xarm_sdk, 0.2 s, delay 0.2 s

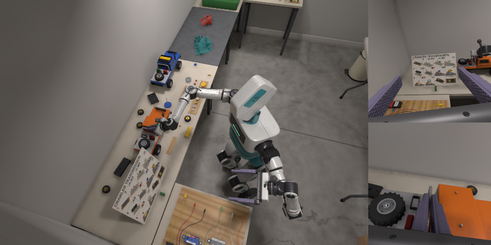R 696 -314 997, 64 -50 -58, -61 -79 0, 7. L 364 366 1307, 82 -48 -30, -50 -86 1, 128. Base. Camera 634 659 2441, -12 -54 -84, -95 32 -7
right.set_servo_cartesian([696.0, -313.6, 997.0, 179.9, -54.9, -37.8])
right.set_gripper_position(44)
left.set_servo_cartesian([363.7, 365.7, 1307.3, 177.7, -72.8, -28.0])
left.set_gripper_position(850)
base.move(0.0, 0.0, 0.0)

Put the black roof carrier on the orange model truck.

right.set_servo_cartesian([696.0, -313.2, 997.7, 180.1, -54.7, -38.0])
right.set_gripper_position(143)
left.set_servo_cartesian([363.9, 365.8, 1307.3, 177.6, -72.8, -27.9])
base.move(0.1, 0.0, 0.0)
